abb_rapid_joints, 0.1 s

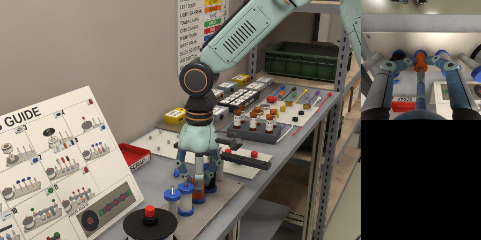R joints -13 8 119 -3 43 -46, 367 92 60, 0 1 -100, 48 88 1, 22, tips 0 -19 146, 17 9 146, -16 9 146. Torso joints 212. Base. Camera -57 858 543, 49 -80 -35, -85 -52 0
MoveAbsJ [-13.5,8.2,119.1,-2.8,42.9,-45.9], vmax, fine, tool0;
g_MoveTo 21.6;
Set_thumb [0.0,-19.2,145.7];
Set_index [16.6,9.2,146.2];
Set_middle [-15.7,9.3,146.1];
Set_torso [211.8];
Set_base [0.0,0.0,0.0];

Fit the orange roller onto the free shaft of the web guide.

MoveAbsJ [-13.4,8.3,119.2,-2.8,42.7,-45.9], vmax, fine, tool0;
g_MoveTo 26.7;
Set_thumb [0.0,-22.9,145.8];
Set_index [19.5,11.0,146.5];
Set_middle [-18.6,10.9,146.3];
Set_base [0.0,-0.2,0.0];
